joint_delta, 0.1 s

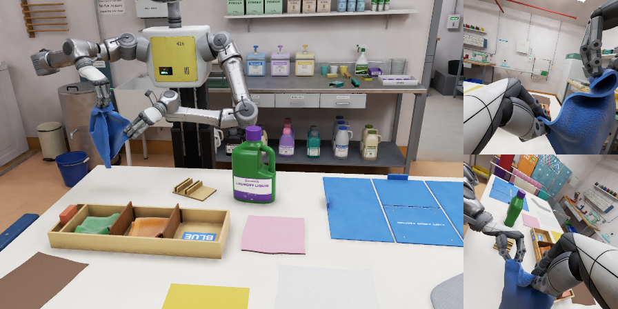R joints 57 67 -42 128 82 -66 17, 575 -165 359, 0 4 -100, 57 82 3, 0, tips 17 39 135, 25 55 135, 7 56 137, -11 52 132. L joints 39 28 -70 117 -22 -66 125, 579 -83 242, 39 -70 -60, -92 -26 -30, 0, tips 17 -40 135, 26 -54 136, 7 -54 136, -11 -51 132. Torso joints 891. Base. Camera 1940 532 746, -91 -14 -40, -13 99 -4

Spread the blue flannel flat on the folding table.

R437529504546378524662500t503525491i497488495m499490495r500501500 L581554473544587497401501t504473490i496514494m499509495 B500500500
